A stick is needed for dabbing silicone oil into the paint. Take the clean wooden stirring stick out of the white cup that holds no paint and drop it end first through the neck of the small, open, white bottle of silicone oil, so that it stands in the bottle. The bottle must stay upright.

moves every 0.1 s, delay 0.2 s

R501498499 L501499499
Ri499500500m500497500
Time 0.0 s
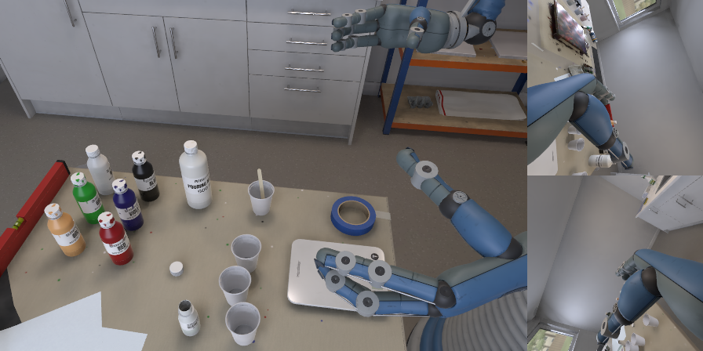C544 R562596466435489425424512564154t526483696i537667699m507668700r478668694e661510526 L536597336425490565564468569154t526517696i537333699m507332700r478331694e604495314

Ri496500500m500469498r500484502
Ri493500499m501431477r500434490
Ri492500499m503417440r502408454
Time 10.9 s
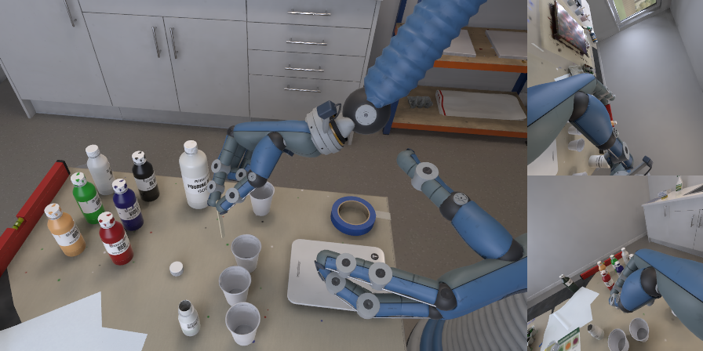C544 R479639376446563444431505572000t526564698i530586700m511571602r481568590e608518419 L536597336425490565564468569154t526517696i537333699m507332700r478331694e605495314

R478502447e485549491
R479503447e484554493
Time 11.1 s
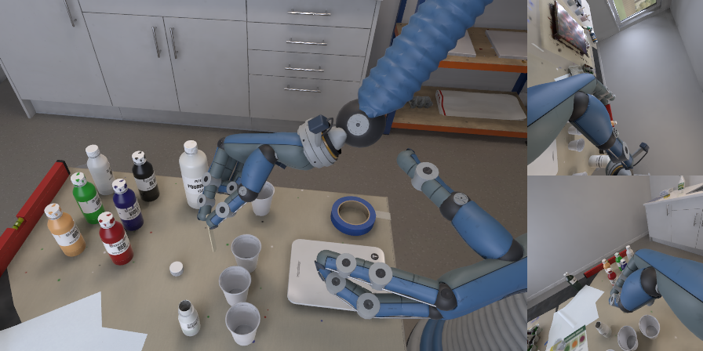C544 R475639367447563444431505572000t526564698i530586700m511571602r481568590e606523417 L536597336425490565564468569154t526517696i537333699m507332700r478331694e605495314

R480504450e484559496
R484504460e485556498
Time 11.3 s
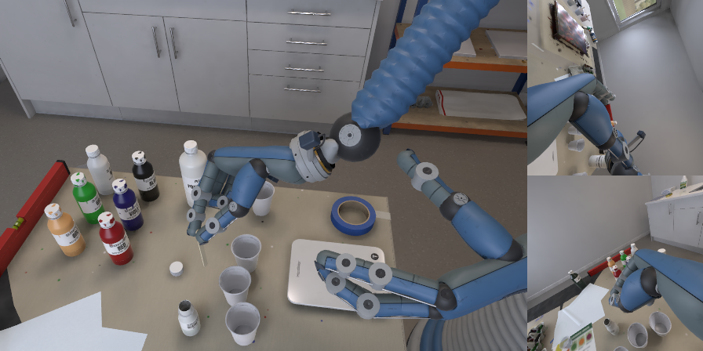C544 R471640359447563444431505572000t526564698i530586700m511571602r481568590e605529415 L536597336425490565564468569154t526517696i537333699m507332700r478331694e605495314

R488505472e488550500
R493503485e492537503
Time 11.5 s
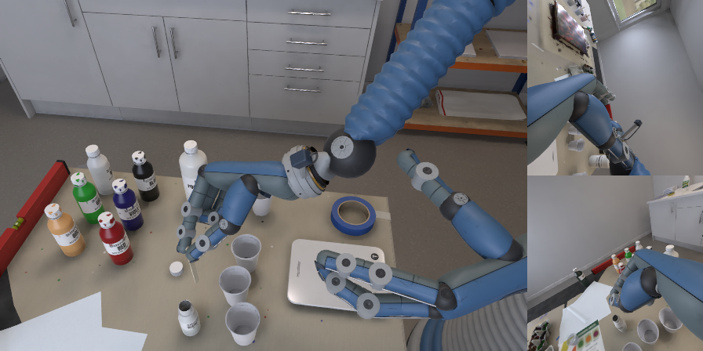C544 R468640350447564444431505572000t526564698i530586700m511571602r481568590e603536414 L536597336425490565564468569154t526517696i537333699m507332700r478331694e605494314

Re494526502
hold
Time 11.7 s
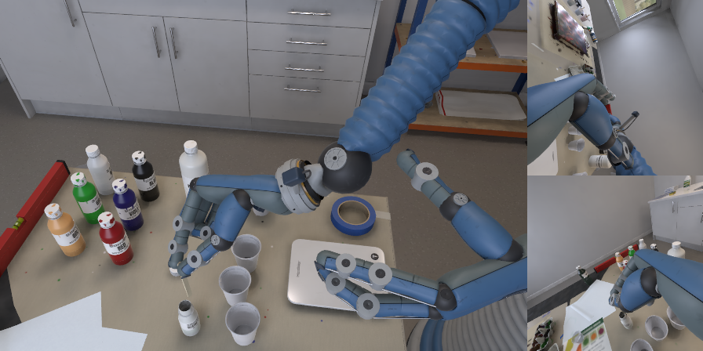C544 R465642344446564445431505572000t526564698i530586700m511571602r481568590e601542413 L536597336425490565564468569154t526517696i537333699m507332700r478331694e605495314

hold
R502499501
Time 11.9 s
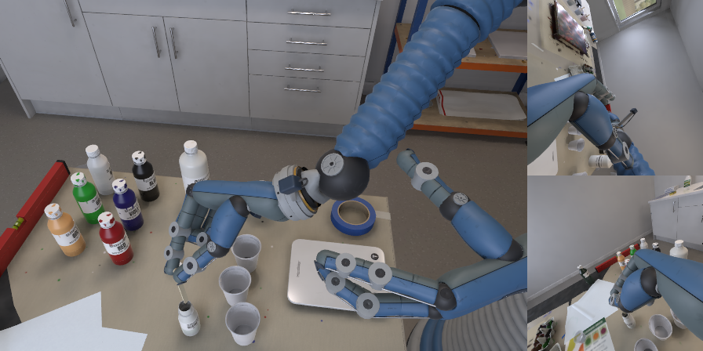C544 R464642343446563445431505573000t526564698i530586700m511571602r481568590e600546414 L536597336425490565564468569154t526517696i537333699m507332700r478331694e605495315

R502499501
hold
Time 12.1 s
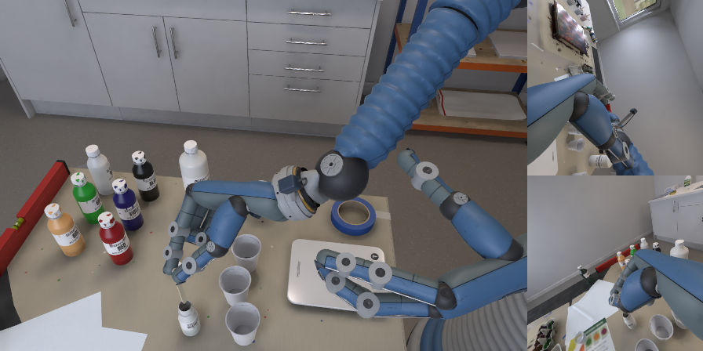C544 R464642343446563444431505572000t526564698i530586700m511571602r481568590e600546414 L536597336425490565564468569154t526517696i537333699m507332700r478331694e605495315

R501502501
R501505502e495521503
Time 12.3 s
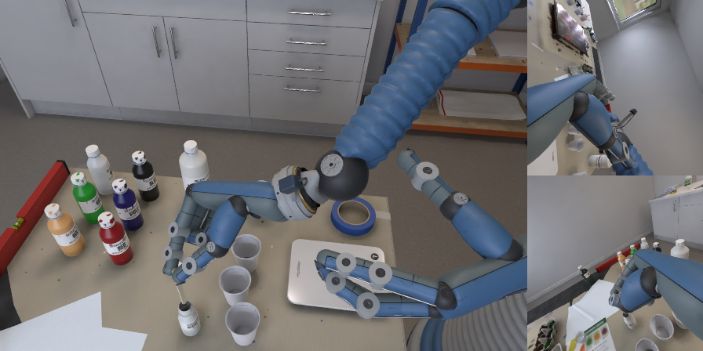C544 R464642343446562444431505572000t526564698i530586700m511571602r481568590e600546414 L536597336425490565564468569154t526517696i537333699m507332700r478331694e605495314

R501511502e494528508
R501515502499500501500e493534513
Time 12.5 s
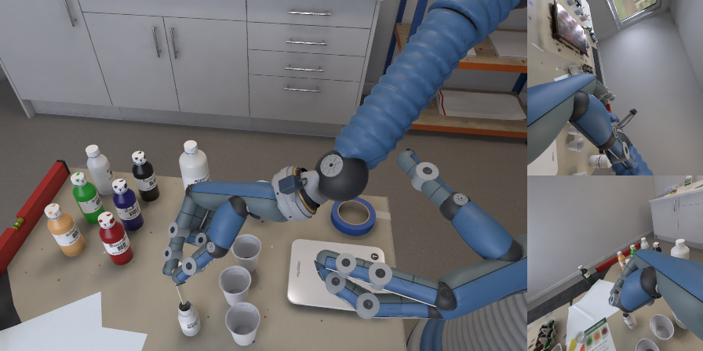C544 R464642343446562444431505572000t526564698i530586700m511571602r481568590e600546414 L536597336425490565564468569154t526517696i537333699m507332700r478331694e605495314

R501520502e493538510
R501524502e494541508
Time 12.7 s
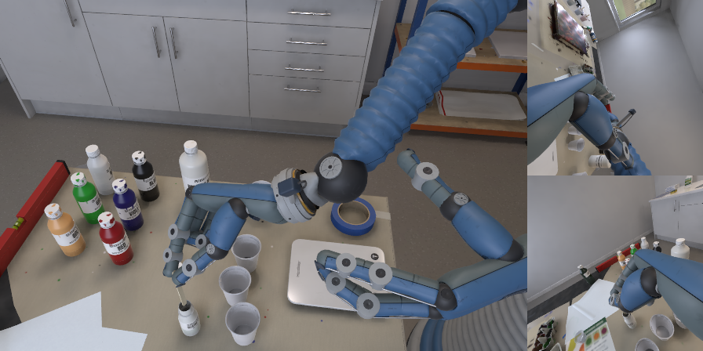C544 R464644342446563444431505572000t526564698i530586700m511571602r481568590e599548415 L536597336425490565564468569154t526517696i537333699m507332700r478331694e605495314

R502529501e497539499
R503533502e498540496
